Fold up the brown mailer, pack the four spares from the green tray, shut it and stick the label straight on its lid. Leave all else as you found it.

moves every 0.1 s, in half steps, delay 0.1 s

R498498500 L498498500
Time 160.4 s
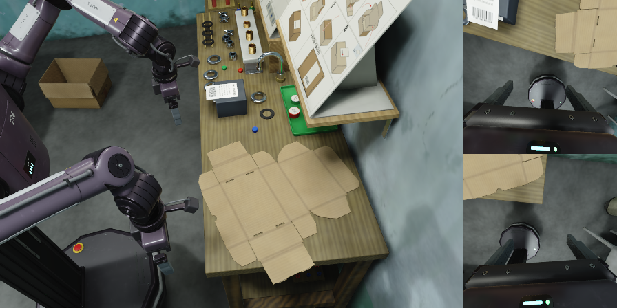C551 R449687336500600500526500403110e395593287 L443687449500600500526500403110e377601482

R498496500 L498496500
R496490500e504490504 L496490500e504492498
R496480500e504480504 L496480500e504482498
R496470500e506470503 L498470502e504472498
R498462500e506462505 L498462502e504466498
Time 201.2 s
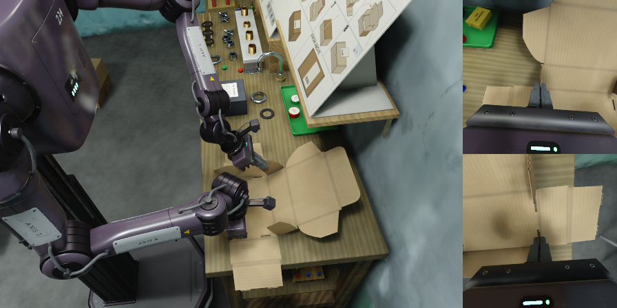C551 R490721360500600500507500400002e409655322 L510716414563577504506499400001e456613476

R508514503497502538500 L486508501505502468500
R508516503497502538500 L488510501503502468500
R506516503497502536500 L488512499503502468500e515522439
R504514502497500530500 L490512499504500472500e490550455
R504510502498500522515 L492512499504500478500e463570481
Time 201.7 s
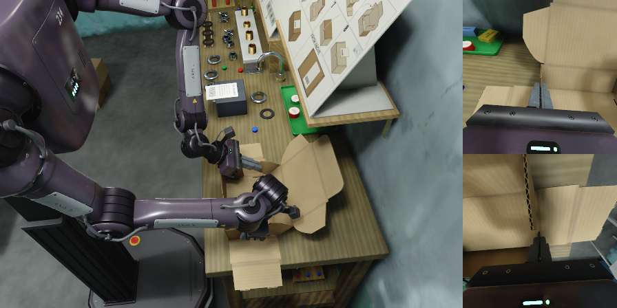C551 R492724360462592498507500400002e431651340 L506718414585552505506499400001e460617461

R502506502499502510500 L496508502503500488500e466552497
R500504502 Le482524504
hold
hold
hold
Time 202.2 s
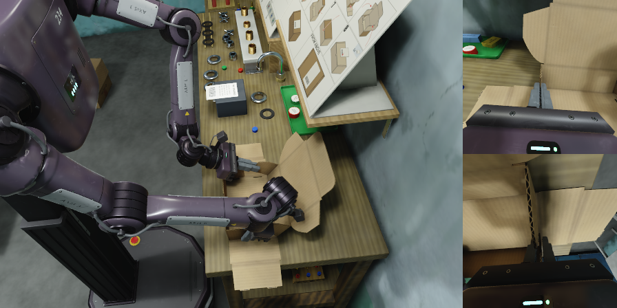C551 R492725361458591498506500400017e435649340 L505718414588547505506500400001e456623461

R502494500500500498500
R512470501501500488500 L500506504500500500500
R526444504500500476500
R536430505500500472500
R542432506502500472483 L500506502
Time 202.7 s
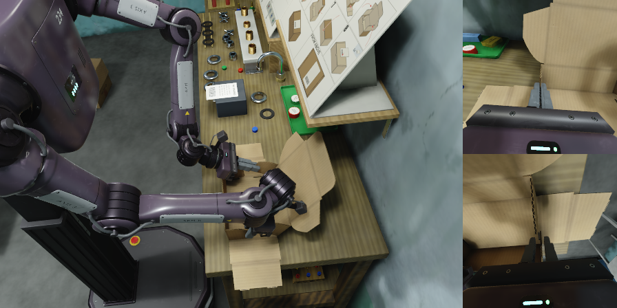C551 R497715361472596498506500400017e429651341 L505718414588547505506499400001e456623461

R552446506502500472500
R558464507500500472500
R546494504500500472500
R526520502502500474500
R510528501502500482500
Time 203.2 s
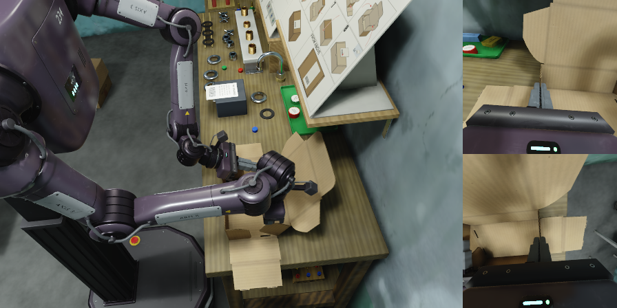C551 R510709362497600499506499400000e429652335 L505718414588547505506499400001e456623461

R500522500501500490500 L500506502502500500521
R498512500
hold
hold
hold
hold
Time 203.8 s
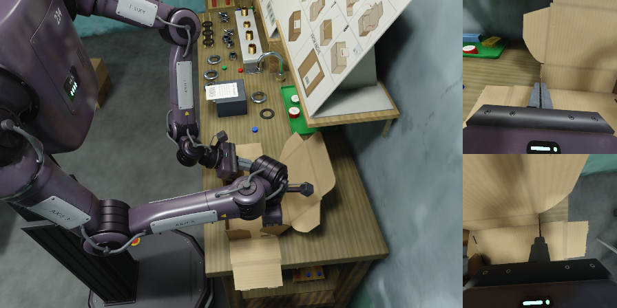C551 R510711363502600500506500400000e428652332 L505718414588547505506499400001e456623461

hold
hold
hold
hold
R494512497500500498500 L500506500502502500500
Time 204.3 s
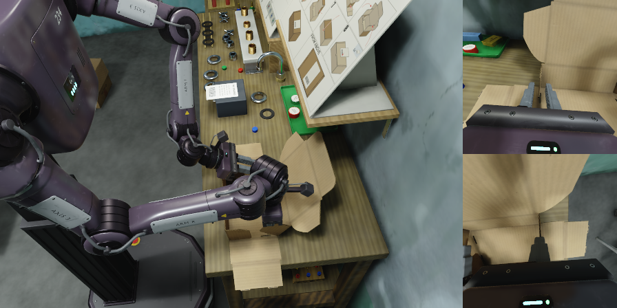C551 R510711363502600500506499400000e428652332 L505718414588548506507500400022e456623462

R484518497501500484500 L500514500501502510500e484508523
R470522495503500470500 L498524500500502520500e470514544
R462528495503500464500 L494528501500502524500
R466530497503500462500 L490528499500502526500
R474526498503498462500e495466371 L490530499500502528500
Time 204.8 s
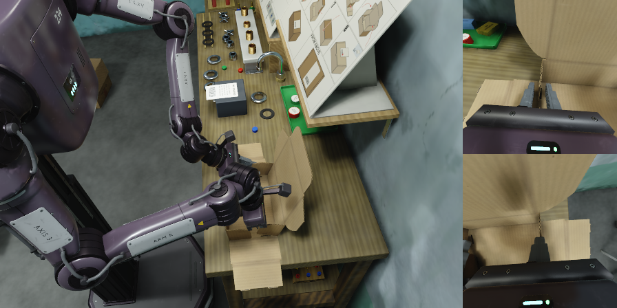C551 R504714363529596501505500400000e418652309 L504722414577564505507500400022e449625472

R482522496503498464500e511458395 L492530501498502526500
R490514495502500478500e513472441 L494522501499502516500
hold
hold
hold
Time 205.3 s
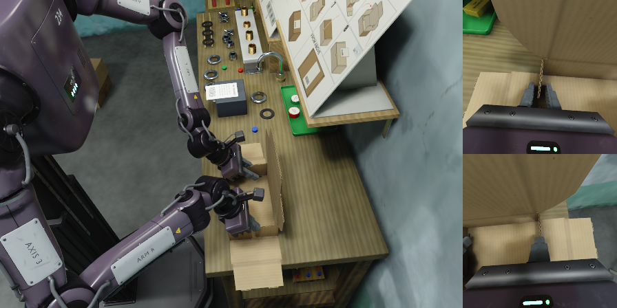C551 R501716362545589503506500400000e420646294 L503725414567574504506499400022e446626477

L498508504502500496500
R500504498 L500508504502498496478
hold
hold
hold
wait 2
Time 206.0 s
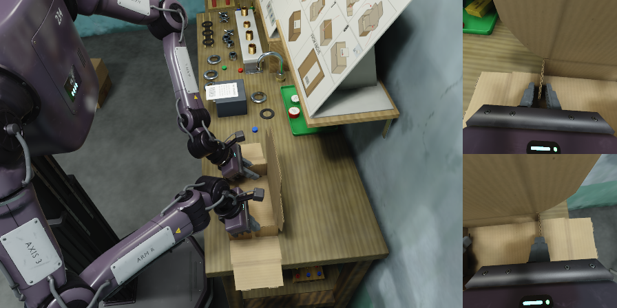C551 R501716362545589503506500400000e419646294 L503725414567574505507500400022e445626476

hold
hold
R500498500
R498478496
R497458492500502498500 L498508502
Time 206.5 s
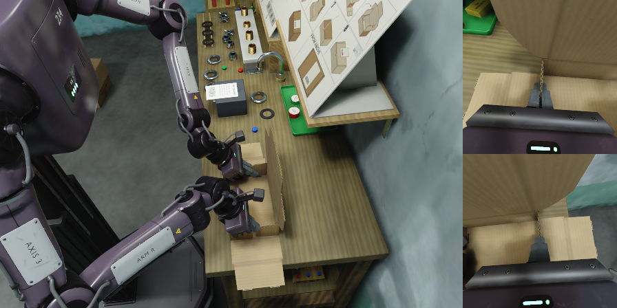C551 R501716362544590503506500400000e419646293 L503725414567574505507500400002e445626476

R486460475508510495500
R473474460515520489500
R461486459519524488500
R453494464519524488500
R448500472519524486500
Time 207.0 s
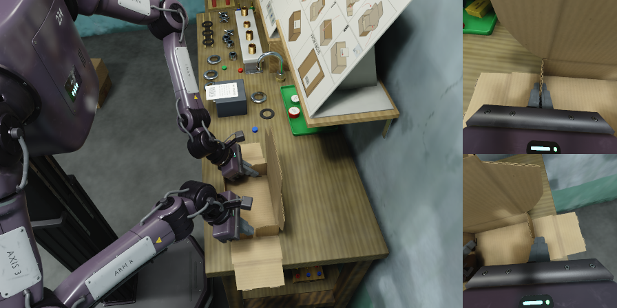C551 R495708353552585506492512401000e409639281 L503725414567574505507500400002e445626476

R444502477519522486500
R444502477519522488500
R446506475519524486500 L498504502
R452514472519524486500 L500488502
R461524467519524488500 L500466504
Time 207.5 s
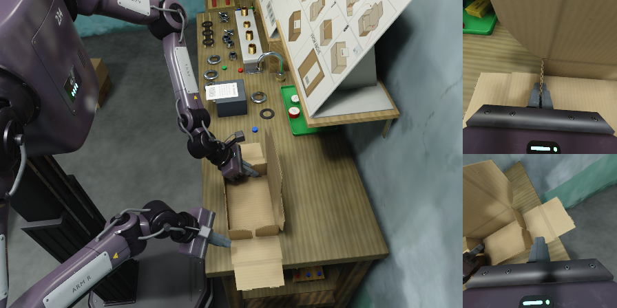C551 R480710346564576509473533409000e399632274 L503725414567574505507500400002e445626477

R485534467519524486500 L501440510
R507542470519524486500 L496428520e494462546
R518542475519524488500 L494432522e492462544
R526538482519524488500 L496444518
R557530489523524494500e516528529 L499466510
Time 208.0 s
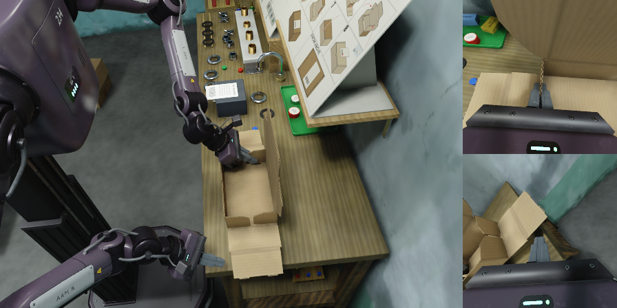C551 R480720338575566506459553425000e394635279 L502709418568573505507500400002e443617487

R581516495526524500500e530526525 L498490502
R558484501528524502500e515512511 L500504500
R515458507528524502500e492496497 L500512500502500500500
R496450520528524500500 L496520500504502500500
R493458532528524500500 L494528499506502501500
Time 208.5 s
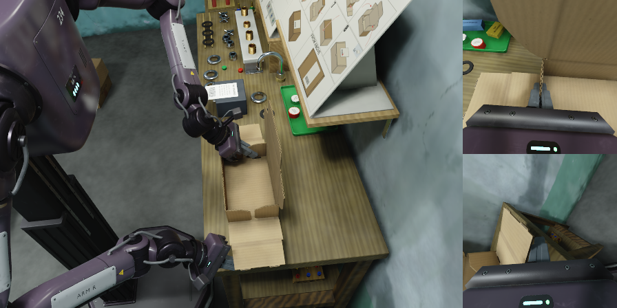C551 R492717338576565505445569453000e396638282 L503708418568573506508501400002e444618487

R494472542530524503500 L494538499
R496488550530524503500 L496544500
R497500556528524500500 L498546500
R497508560528524500540 L498544500
R495512560528524502540e495530558 L498540498e510514475
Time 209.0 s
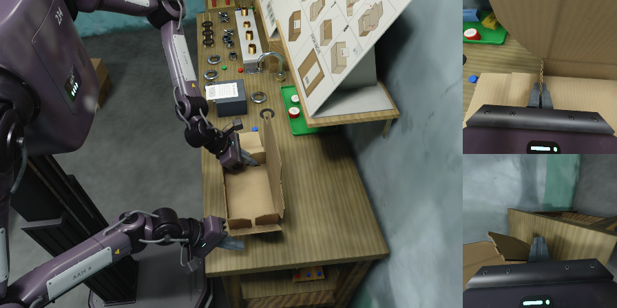C551 R491713351576564505437576487000e391645294 L502720419567573507508503400002e444623481

R493514554526522502540 L496536500
R497504534516514499540 L498520498
R501494516506504497540 L498508502
R506488503502500498540
R508486503500498500540
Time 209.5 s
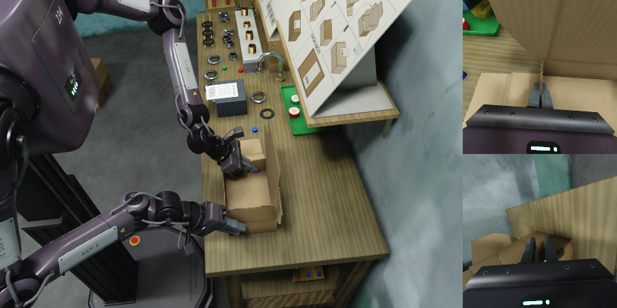C551 R492714360577563505437577508032e390648301 L502725418567574505506501400002e445624479

R514480501494496499533
R514478503492492499500
R508486503494494499500
hold
hold
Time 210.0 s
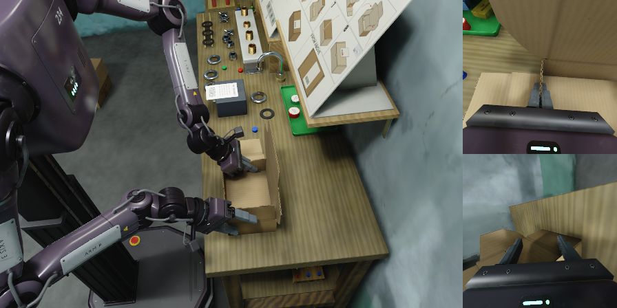C551 R495710361577564506436577502072e392648301 L502725418567574505506501400002e445624479

hold
R502496502488492499500
R503496506476482498500
R507498509474478502500
R507500511473478506500
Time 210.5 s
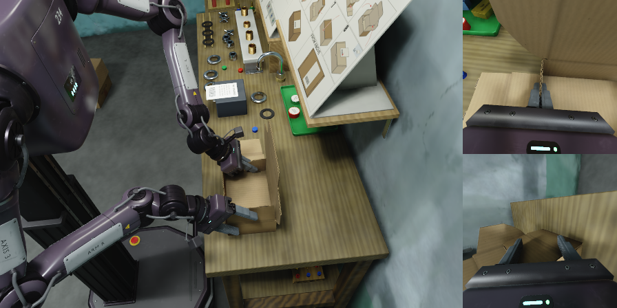C551 R495710362576564505437576484072e395649300 L502725418567574505506501400002e445624479

R507502511473478508500e532504497
R507502513473476508497
R505504512473476508500
R503506512473474508500
R503508510475474508500
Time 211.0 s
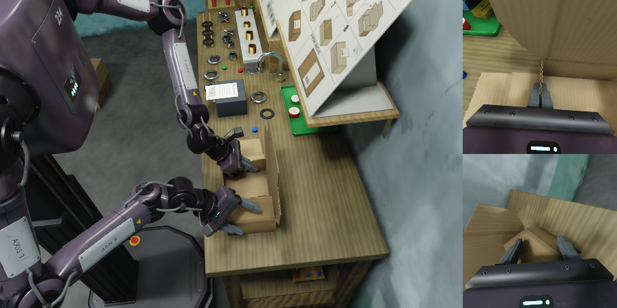C551 R498710365571570504440564452069e403650300 L502725418567574505506501400002e445624479

R501510508475474510493
R501508508475474510500
R501508508475472508496
R501510506475472508500
R501512506477472508495
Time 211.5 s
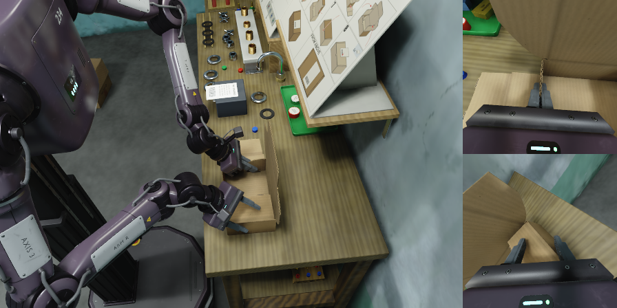C551 R499713367564576504451545425058e410649299 L502725418567574505506501400002e445624479

R501512506477472506500e529496492
R500512504477472506495e529494492
R502512502479472506500
R502514500479472506495
R502516500480472504500
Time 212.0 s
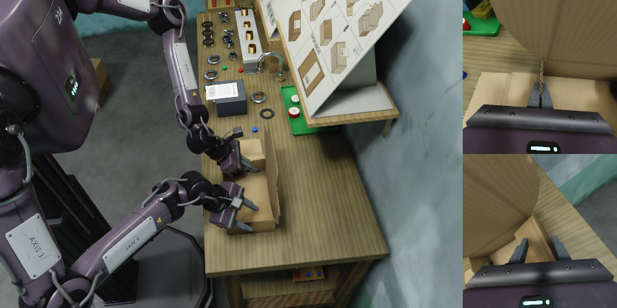C551 R499716368559581504472525407043e416648297 L502725418568573505506501400002e445624479

R502518500478472502497
R502522500478472500500
R502524500480472498500
R504522500480472498500
R504520496478474498500
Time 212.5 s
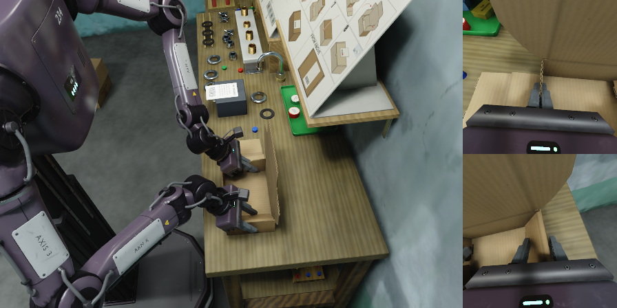C551 R500722369558581504499505400040e422647296 L502725418568573505506501400002e445624479

R503514486472484498500
R504508476468494497497
R503502484478500498500
R501500492
hold
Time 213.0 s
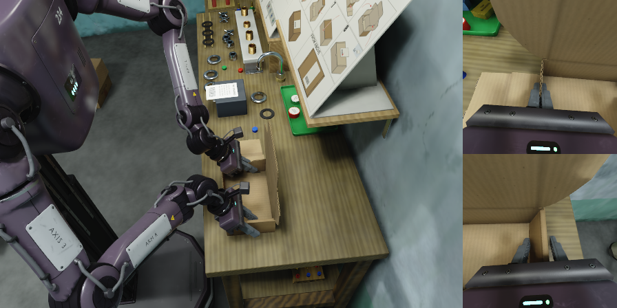C551 R501723366559580493507486401038e429646298 L502725418568573505506501400002e445624478

R501502492500502500462
hold
hold
R498504502
R498508500492502501500
